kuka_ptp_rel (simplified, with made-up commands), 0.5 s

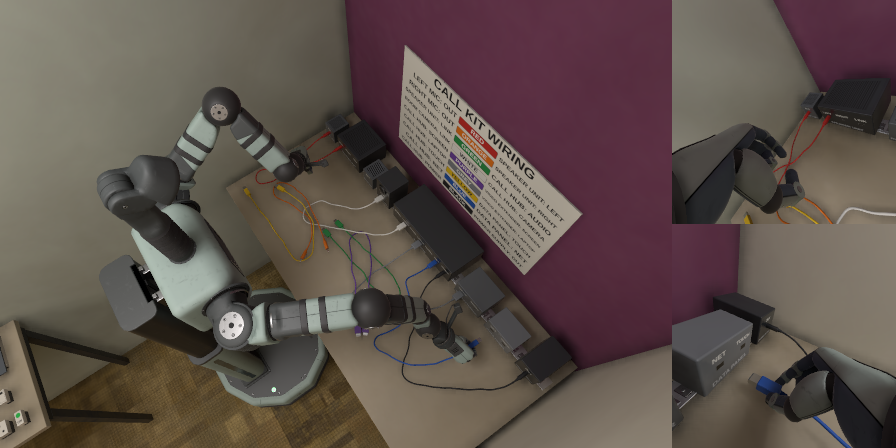R joints 102 28 1 75 29 16 72, 557 -533 53, 51 -3 -86, -8 -100 -1, 3, tips 13 28 104, 13 50 105, 5 38 52, -9 36 47. L joints 130 4 39 116 69 -2 80, 481 188 204, 20 -7 -98, -34 -94 0, 10, tips 14 -23 91, 15 -55 92, 6 -37 62, -9 -34 55. Torso joints 807. Base. Camera 210 -557 1411, 17 39 -91, 82 -56 -9

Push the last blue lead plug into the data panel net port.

R: PTP_REL {A1 -0.47, A2 -0.16, A3 0.17, A4 -0.79, A5 -0.03, A6 -0.39, A7 -0.04}
R: GRIP(0.0)
L: GRIP(10.4)
